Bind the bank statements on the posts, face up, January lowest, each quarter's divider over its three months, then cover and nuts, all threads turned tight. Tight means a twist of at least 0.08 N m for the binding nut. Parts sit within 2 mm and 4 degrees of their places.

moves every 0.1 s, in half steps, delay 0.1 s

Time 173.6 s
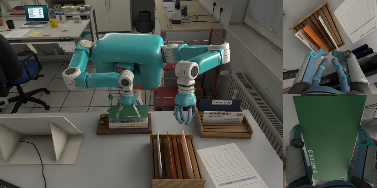C535 R476689472500600501570499571126t500418618i581500618m500582617r419500617e405641487 L540655413502597476595506531018t500516623i516500623m500484623r484500623e585609481

Ri484497507r515497506 L515586473524450509500
Rt500510505i484497507r515497506 L513572477520460507500
Ri483497507r515497506 L509550486516472505500
Ri483497507r514497506 L504526494508484504500
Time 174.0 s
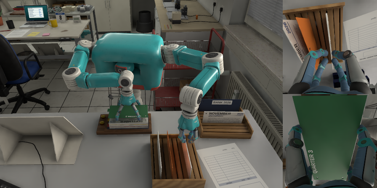C535 R476689472500600501570499571126t500419617i581500618m500582617r419500617e405641487 L543674407502600496576502565018t500516623i516500623m500484623r484500623e577618473

Ri483497507r514497506 L502510498502492502500
Ri483497507r514497506
Ri483497507r514497506 L500496502500500500500
Ri483497507r514497506 L500496502
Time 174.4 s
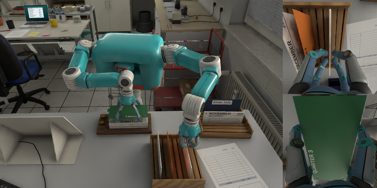C535 R476689472500600501570499571126t500418618i581500618m500582617r419500617e405641487 L543679406500600500570500571018t500516623i516500623m500484623r484500623e575621471

Ri483497507r514497506
Ri483497507r514497506
Ri483497507r514497506
Ri483497507r514497506
Ri483497507r514497506
Ri483497507m501490505r514497506 L500496502
Ri483497507m501490505r514497506
Ri483497507m501490505r514497506
Ri483497507m501489505r514497506
Ri483497507m501489505r514497506 L500496502
Ri483497507m501489505r514497506
R500498500498500500500i483497507m501490505r514497506
R498500498496502500500i483497507m501490505r514497506
R498500498i483497507m501490505r514497506
R500500500i483497507m501489505r513497506
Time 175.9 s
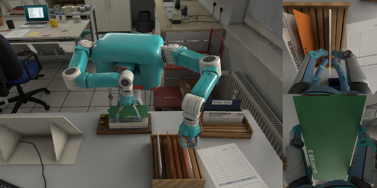C535 R475689472500600500570500571126t500418618i581500618m500583617r419500617e405641487 L543678406500600500571500571018t500516623i516500623m500484623r484500623e575621471

R500502500i483497507m501489505r513497506
R500504502i483497507m501489505r514497506
R500506502i483497507m501490505r514497506 L500500502
R502506502i483497507m501490505r514497506 L500506502
